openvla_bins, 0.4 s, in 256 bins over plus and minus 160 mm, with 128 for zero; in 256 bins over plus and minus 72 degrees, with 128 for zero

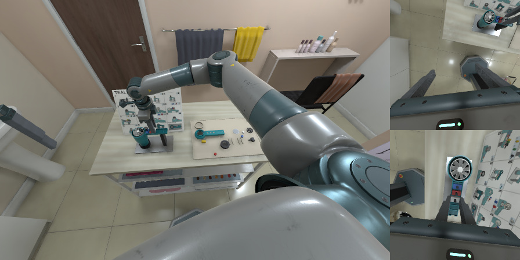R -232 -9 729, 0 61 79, -7 -79 61, 28. L -465 60 344, 0 62 79, 91 -32 25, 128. Base. Head -24 52. Camera 1584, 0 -61 -79

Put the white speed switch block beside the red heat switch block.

129 127 129 128 128 128 1 128 128 128 128 128 128 255 128 128 128 128 128
